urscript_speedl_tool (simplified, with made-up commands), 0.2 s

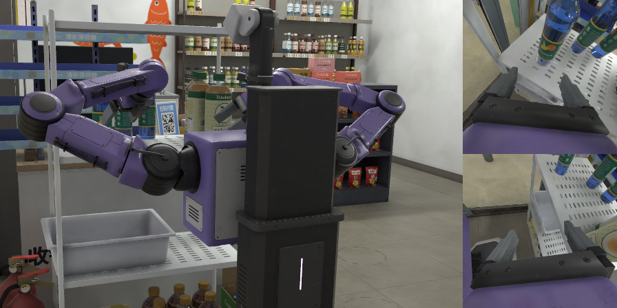R -20 214 1606, -79 62 3, -23 -33 91, 94. L -322 196 1580, -54 63 56, 70 -3 72, 86. Camera 694, 0 18 98, 100 -2 0

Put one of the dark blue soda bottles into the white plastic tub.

right: speedl(in_tool([0.000, 0.000, 0.000, 0.00, 0.00, 0.00]), a=5)
right: rq_move(0)
left: speedl(in_tool([0.041, 0.064, 0.112, 0.26, 0.01, -0.06]), a=5)
left: rq_move(22)
